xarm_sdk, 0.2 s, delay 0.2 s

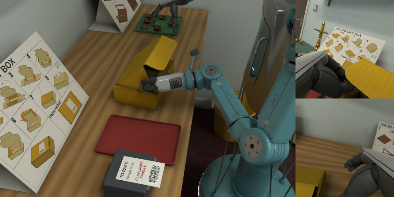R 473 -162 193, 13 36 -92, 91 -42 -3, 94, tips 15 -8 124, 21 101 126, 4 101 125. L 485 116 118, 81 -40 -43, -51 -84 -18, 0, tips 17 -39 124, 20 -53 125, 4 -50 124. Base. Camera 311 893 700, 16 -76 -64, -98 -21 0
right.set_servo_cartesian([473.4, -162.2, 193.1, -177.9, -22.4, 64.2])
right.set_gripper_position(834)
right.move_thumb(15.2, -7.9, 124.3)
right.move_index(21.4, 101.1, 125.5)
right.move_middle(4.2, 101.4, 125.3)
left.set_servo_cartesian([485.4, 116.1, 117.7, -157.2, -62.5, -51.7])
left.set_gripper_position(0)
left.move_thumb(17.0, -39.5, 124.0)
left.move_index(20.3, -53.2, 124.5)
left.move_middle(4.4, -50.1, 124.2)
base.move(0.0, 0.0, 0.0)

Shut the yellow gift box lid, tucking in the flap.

right.set_servo_cartesian([481.9, -95.5, 204.3, -170.4, -10.1, 76.5])
right.set_gripper_position(830)
right.move_thumb(15.2, -7.9, 124.4)
right.move_middle(4.2, 101.6, 125.3)
left.set_servo_cartesian([485.7, 115.2, 113.9, -157.9, -61.8, -51.7])
left.move_thumb(10.0, -68.5, 109.0)
left.move_index(19.2, -31.2, 113.5)
left.move_middle(4.5, -46.7, 122.8)
base.move(-0.1, -0.2, 0.0)
